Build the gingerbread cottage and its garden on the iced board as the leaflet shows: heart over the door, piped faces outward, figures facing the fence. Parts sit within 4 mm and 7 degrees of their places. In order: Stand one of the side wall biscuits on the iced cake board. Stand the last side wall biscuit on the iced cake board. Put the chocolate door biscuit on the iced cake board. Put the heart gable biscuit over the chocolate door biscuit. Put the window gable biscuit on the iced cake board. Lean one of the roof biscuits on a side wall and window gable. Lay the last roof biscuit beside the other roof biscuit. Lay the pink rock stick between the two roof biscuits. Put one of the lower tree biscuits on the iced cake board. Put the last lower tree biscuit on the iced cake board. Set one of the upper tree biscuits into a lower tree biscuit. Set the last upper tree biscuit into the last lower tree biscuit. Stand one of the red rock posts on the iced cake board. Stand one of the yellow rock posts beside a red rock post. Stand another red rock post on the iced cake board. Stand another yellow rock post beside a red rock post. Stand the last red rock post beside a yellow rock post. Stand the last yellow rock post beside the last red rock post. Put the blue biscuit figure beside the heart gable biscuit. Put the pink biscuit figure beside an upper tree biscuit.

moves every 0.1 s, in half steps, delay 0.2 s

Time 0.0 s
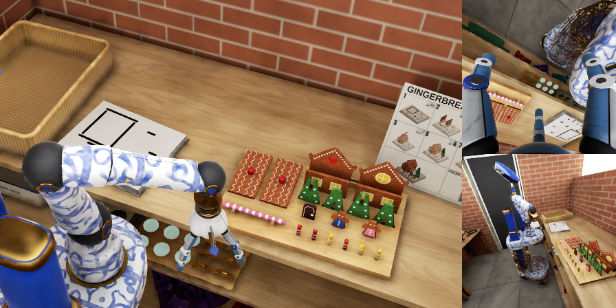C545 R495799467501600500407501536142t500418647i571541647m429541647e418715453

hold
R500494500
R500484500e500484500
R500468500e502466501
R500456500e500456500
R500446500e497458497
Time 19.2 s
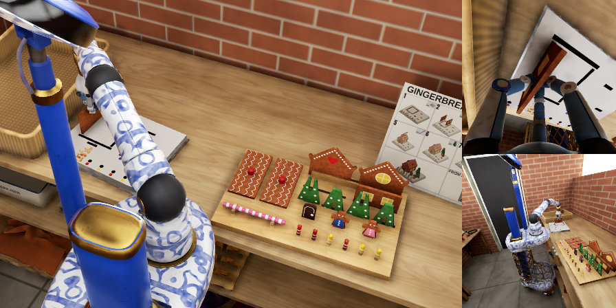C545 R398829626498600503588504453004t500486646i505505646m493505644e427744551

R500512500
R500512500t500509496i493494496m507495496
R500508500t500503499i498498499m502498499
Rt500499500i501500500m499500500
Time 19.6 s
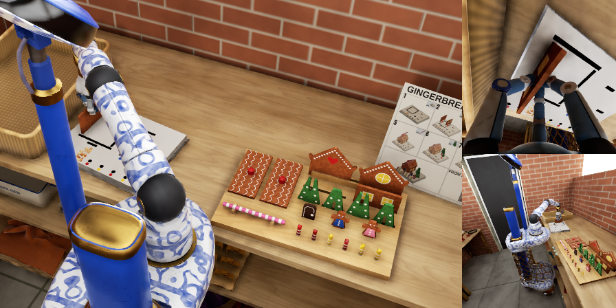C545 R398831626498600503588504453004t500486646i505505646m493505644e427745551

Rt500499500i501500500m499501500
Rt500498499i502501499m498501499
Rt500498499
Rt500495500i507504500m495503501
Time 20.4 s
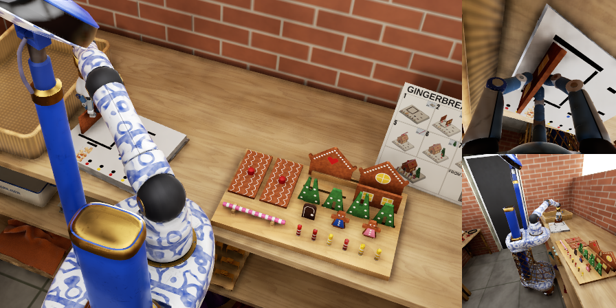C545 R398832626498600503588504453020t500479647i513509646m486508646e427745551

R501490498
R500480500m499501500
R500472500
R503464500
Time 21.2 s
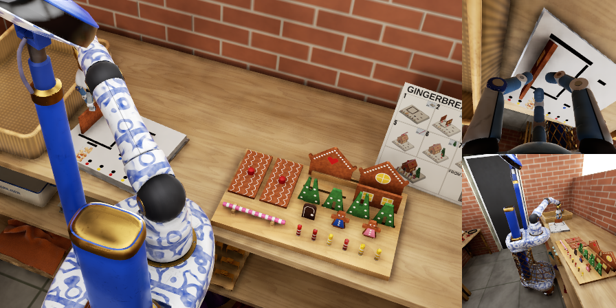C545 R399822625497600504588504453025t500479647i518511646m482510646e428740550

R596472464498488499500
R600482463497484500500
R601488461494480501500
R601492461496478499500
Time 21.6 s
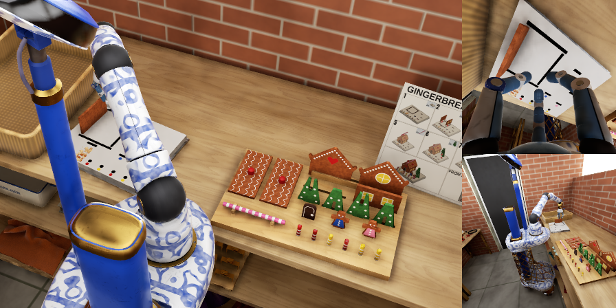C545 R417815619497600503591504460030t500477647i519512646m480511646e435723544

R601494464496476499500
R604496464496474499500
R601496464496474499500
R600496463496474499500
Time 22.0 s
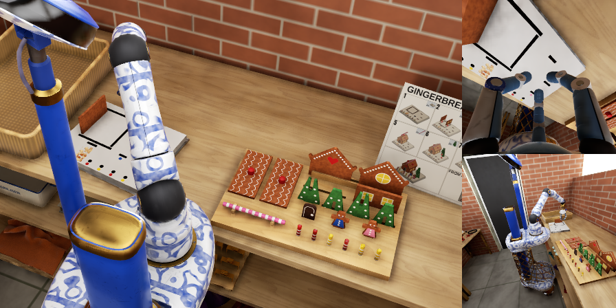C545 R439813610496600500597504476030t500477647i519512646m480511646e447712540

R601496464496474499500
R601496464496476499500
R600496463494474498500
R600496463494474498500
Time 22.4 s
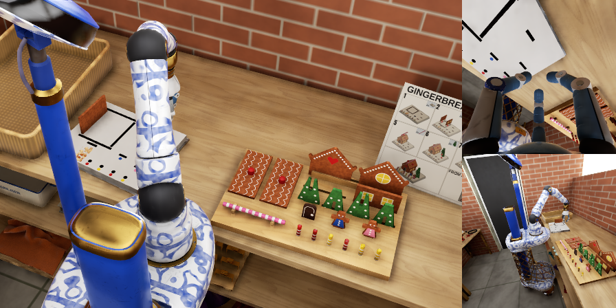C545 R462813602497600497600503495030t500477647i519512646m480511646e458706536

R601498464496474499500
R601498464496474499500
R600496463496476499500
R600496463497476497500
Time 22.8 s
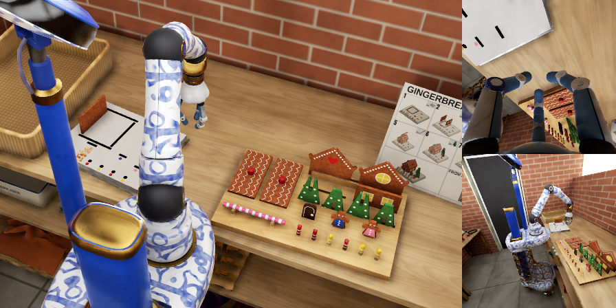C545 R484812594499600494599502515030t500477647i519512646m480511646e468703533

R601496464497474497500
R601496464497474497500
R600496465497474497500
R599498464497474497500
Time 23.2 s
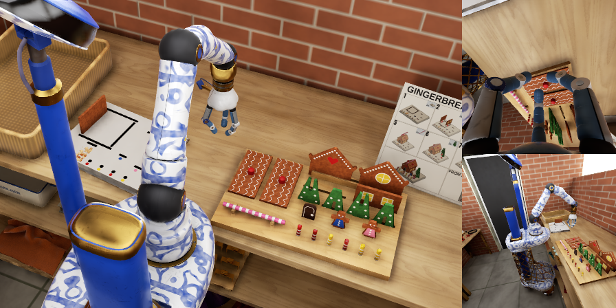C545 R506811585502600491594501534030t500477647i519512646m480511646e477701531

R600498463497474497500
R603498462497476497500
R600496463498476496500
R599496464498474496500
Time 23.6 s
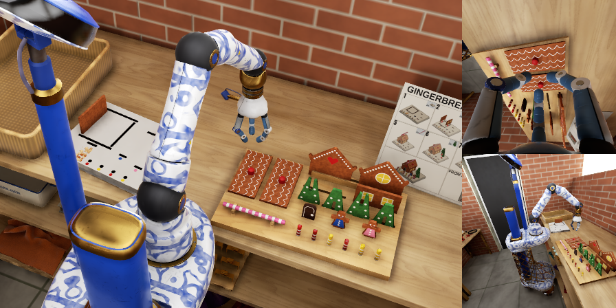C545 R528811577505599490586501552030t500477647i519512646m480511646e486702528

R601496464498474496500
R601498464498474496500
R600498463498474496500
R600496463500476497500
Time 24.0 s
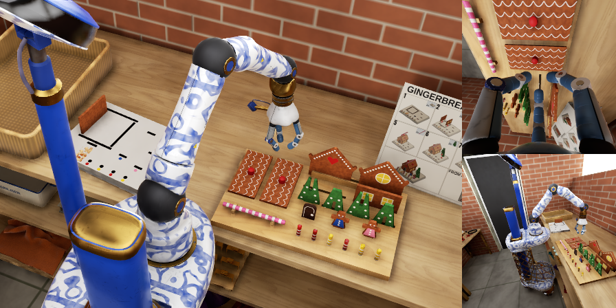C545 R550810569509599489574500567030t500477647i519512646m480511646e496703526

R601496464500476497500
R601498464499474494500
R600498463499474494500
R603498462501474496500
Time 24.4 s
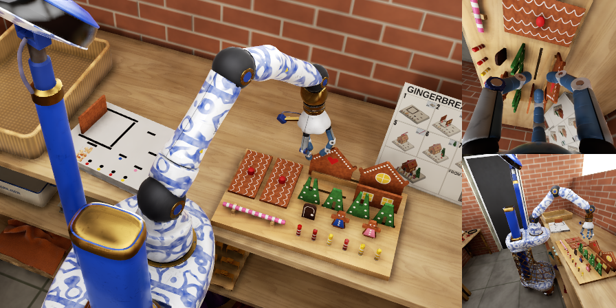C545 R573809560513599490560500580030t500477647i519512646m480511646e507707523

R603500462501476496500
R600504463501478496500
R599512464500482497500
R599520464500486497500
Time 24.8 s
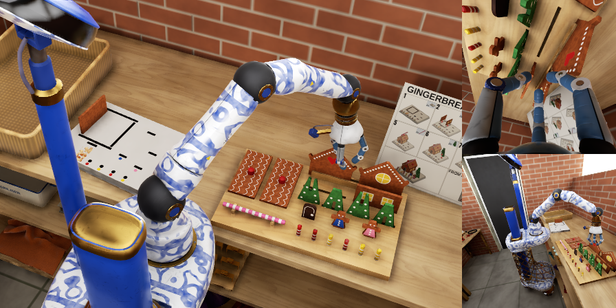C545 R595809552517598493544499590030t500477647i519512646m480511646e519714519

R586532470501490496500
R570540474501494496500
R543542486
R521540494
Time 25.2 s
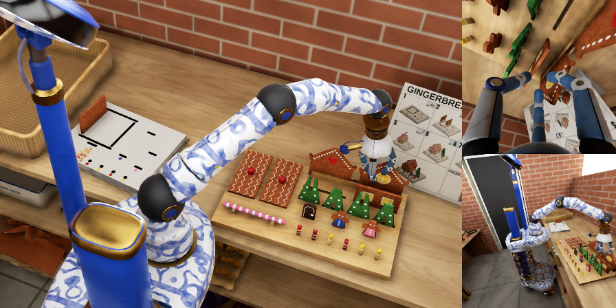C545 R615815544519598494535499594030t500477647i519512646m480511646e532726516

R506524499
hold
R499500502
hold
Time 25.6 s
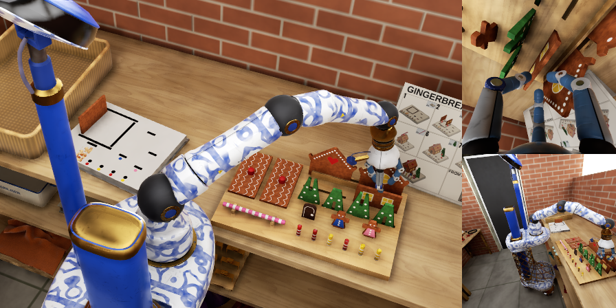C545 R619821543519598494534499594030t500477647i519512646m480511646e536734515

hold
hold
R498510499
R498520496497498500500
R500526497
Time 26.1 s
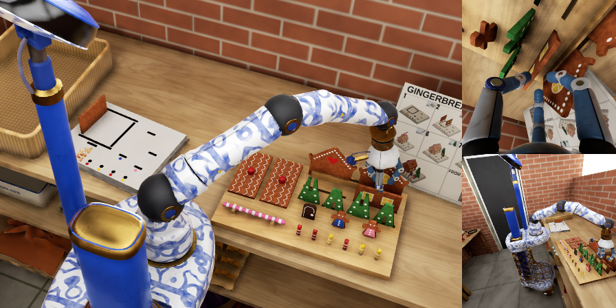C545 R619821543520598494534499594030t500477647i519512646m480511646e536734515

R500528500
R500530500
R500528500
R498522499
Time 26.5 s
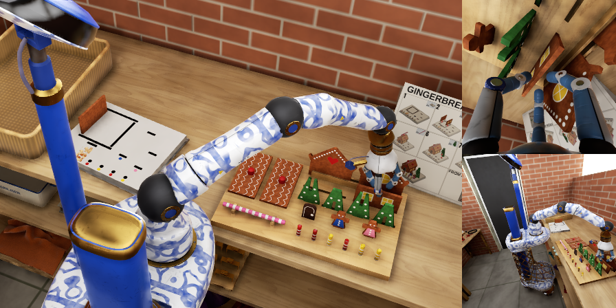C545 R619827543520598493534500594030t500477647i519512646m480511646e537736516

R498516499
hold
hold
Rt500503500i498498500m502499500
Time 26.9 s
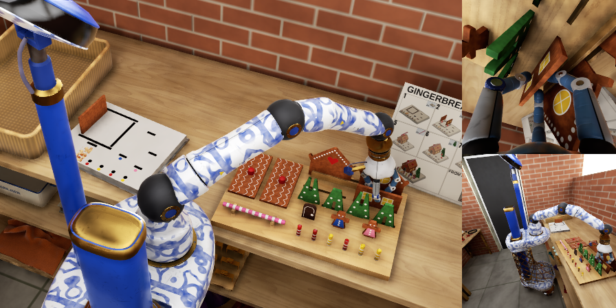C545 R619832542520598493534500594030t500477647i519512646m480511646e538739516

Rt500506500i496497500m504498500
hold
Rt500506500i496498500m504498500
Rt500506500i496498500m504498500
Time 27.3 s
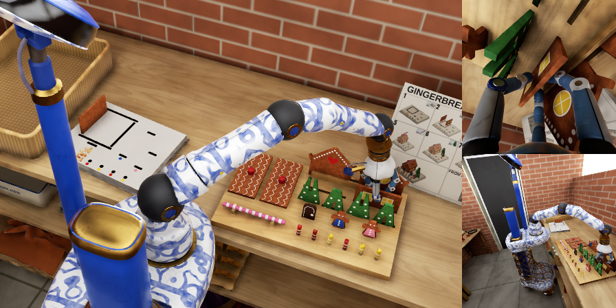C545 R619832542520598493534500594024t500481647i517510647m482510646e538739516

Rt500505500i496498500m504498500
Rt500506500i496497500m504498500
Rt500500499i495497500m500499500
Rt500500499i495496499m499500500
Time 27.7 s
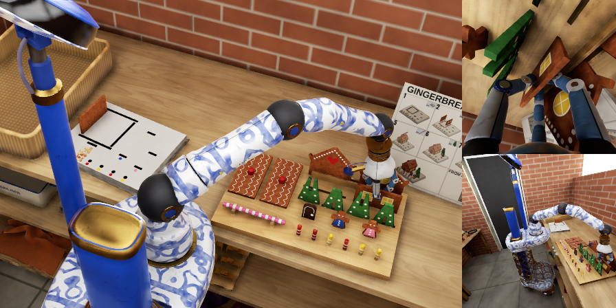C545 R619832542520598493534500594015t500487647i514508647m486509647e538739516

Ri494496499
Ri494496499
Ri495496499
Ri494495499
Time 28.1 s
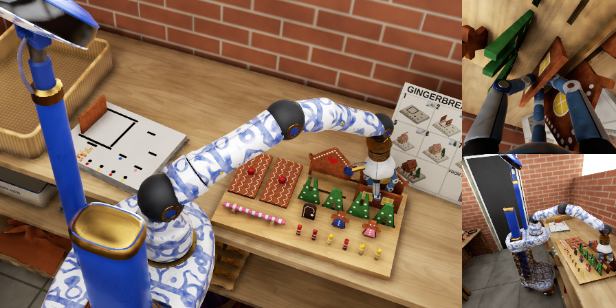C545 R619832542520598493534500594013t500485647i510507648m485508647e538739516

Rt500506498i494495496m506497498
Rt500510495i490493492m511494494
Rt500513493i487491489m514492492
Rt500512494i489490491m510494494
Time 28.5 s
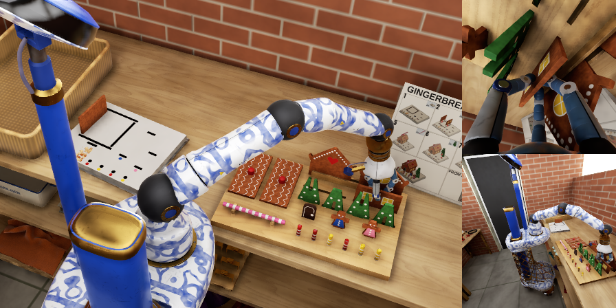C545 R619832542520598493534500594009t500486647i506506647m487507646e538739516

R500492500m507494496
R500482500
R500474500
R500468503
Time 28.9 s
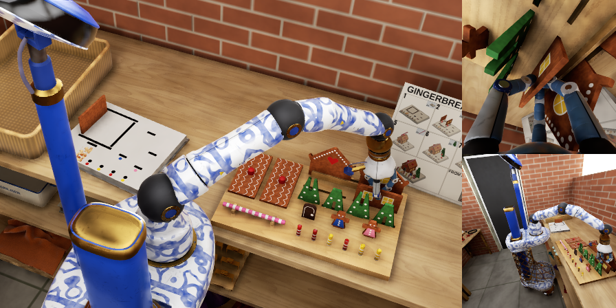C545 R619831542520598493534500594005t500487646i504506645m491506644e538738516

R499456502
R497444500t500512494i491489493
R493426502
R482414506500498500500
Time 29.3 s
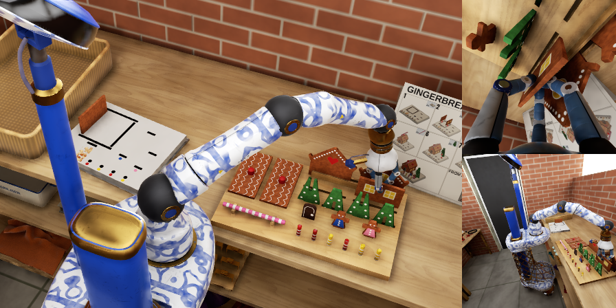C545 R619823543520598493533500594005t500487647i504506645m491506644e536735516

R456418516500494500500
R430432523499490502500
R412452529499486502500
R403470534499484502500i492488493m506494496
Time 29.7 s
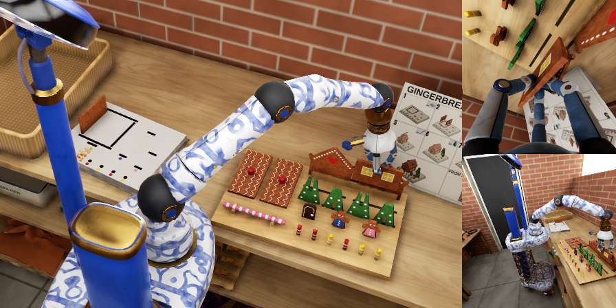C545 R612806545521598494531499595004t500487647i504506645m491506644e530723515

R397486535499480502500
R397496535499478502500
R395502534499476502500
R397506535499476502500
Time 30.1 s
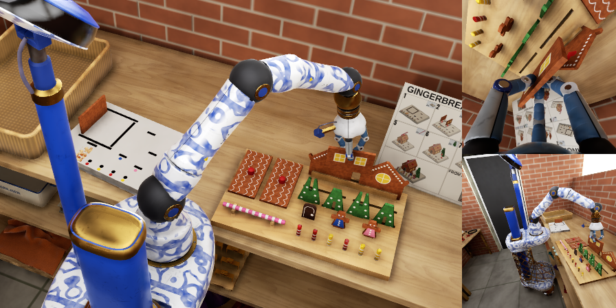C545 R591800552521598497517500598004t500487647i504505645m491505644e516708514

R397508535499478502500
R397508535497478503500
R398506533497476503500
R400506535499476502500
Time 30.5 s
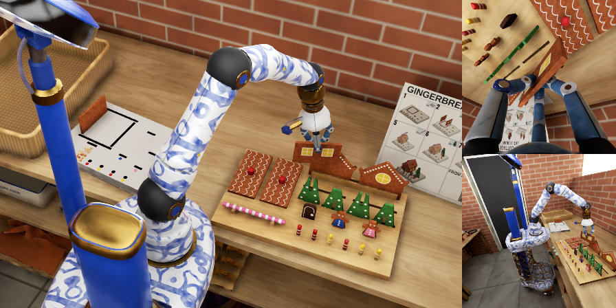C545 R568802560522598500500500600004t500487647i504505645m491505644e504700513

R399508536500476500500t500513494i493488494
R397508535499476502500
R398508533499478502500
R400508535499478502500t500513493i493488493m505495497
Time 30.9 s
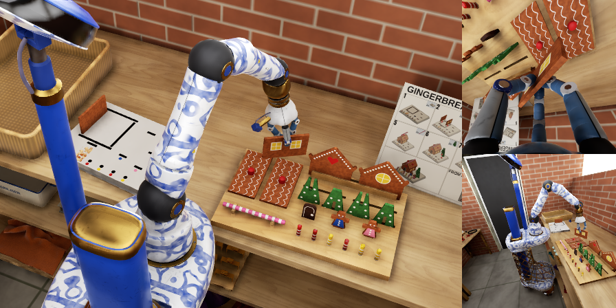C545 R546803568522598503482501598004t500486647i504505646m491505644e494695513

R398508533499476502500
R400506535498476499500
R398506533500476500500
R399508536499478502500
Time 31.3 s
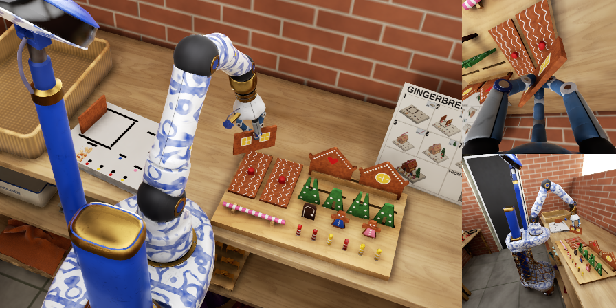C545 R524805576521598505465502594004t500486647i504505646m491505644e487693514

R400508535499478502500
R400508535500476500500
R398508533500476500500
R400508535500476500500
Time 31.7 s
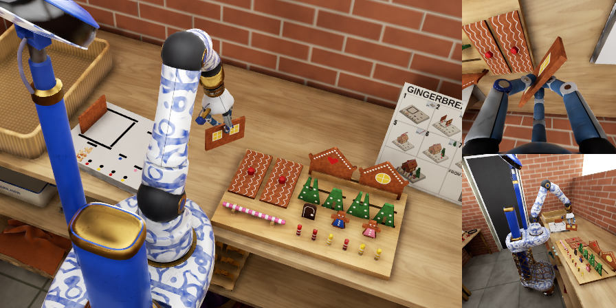C545 R502807584520598508449503586004t500486647i504505646m491505644e480693517

R400508535499478502500t500514493i494487494m504495498
R400508535499476502500
R400508535500476500500
R397506535500476500500
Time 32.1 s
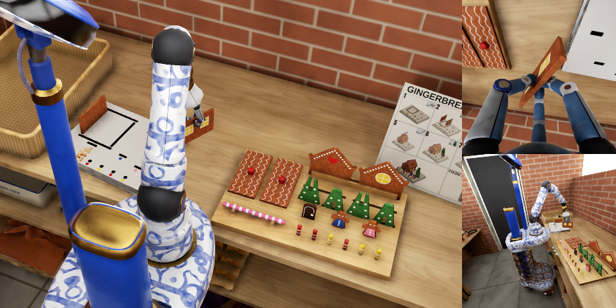C545 R479809592519598511435504576004t500486647i504505646m491505645e474695522

R397508535500476500500e476522532
R400508535502478501500
R403510534502478501500
R400512535500478500500
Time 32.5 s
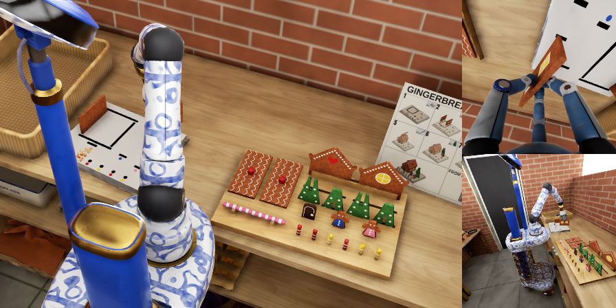C545 R457811600517598513422505563004t500486647i504505646m491505645e468700529

R400516535500482500500
R403520534502486501500
R414528530502490501500t501514492i494487493m503494497
R426534525502494501500
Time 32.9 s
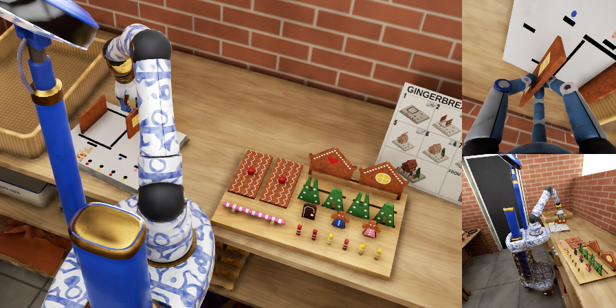C545 R435814608515598515414505551004t500486647i504505646m491505645e460707538

R451538516
R475536508503498500500
R492520504
R499506502
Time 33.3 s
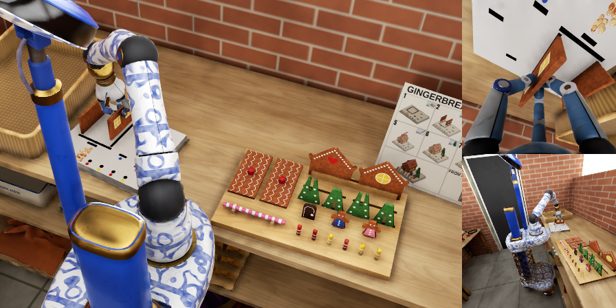C545 R421822613514598516412505548004t500486647i504505646m491505645e451716545

hold
hold
R503502497
R502508494502502501500
